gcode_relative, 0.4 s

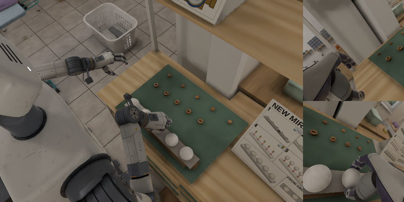R 372 5 80, 0 0 -100, 90 -44 0, 49, tips 14 13 124, 24 77 125, 6 77 125, -10 43 56, -22 42 51. L 437 353 136, 45 -10 -88, -86 20 -47, 71, tips 15 -4 124, 23 -90 125, 6 -90 125, -10 -40 66, -21 -39 60. Base. Camera 135 -373 1022, 27 45 -85, 74 -67 -12

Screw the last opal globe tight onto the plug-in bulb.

T1 G91 G1 X0.4 Y0.9 Z-1.3 A-0.1 B0.0 C40.4 S62.0
T1 M100 (thumb) 0.9 -4.1 0.1
T1 M100 (index) 0.1 5.9 0.1
T1 M100 (middle) -0.1 5.8 0.2
T1 M100 (ring) 0.5 -1.7 5.7
T1 M100 (little) -0.4 -1.2 4.1
T2 G91 G1 X0.0 Y0.0 Z0.0 A0.0 B0.0 C0.0 S71.5
